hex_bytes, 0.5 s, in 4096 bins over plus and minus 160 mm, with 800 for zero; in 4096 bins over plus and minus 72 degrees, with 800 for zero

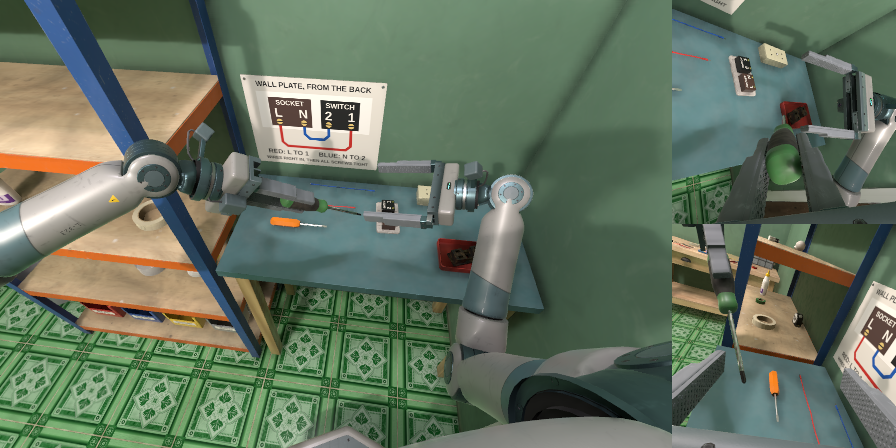R 92 473 502, -91 25 32, 28 -18 94, 128. L -66 433 427, 78 56 29, 61 -78 -15, 29. Base. Head -17 49. Camera 723, 0 76 65, 100 0 0

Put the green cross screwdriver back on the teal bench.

A825A891E9BA8906FA000800800800800800800DA7800800800800800
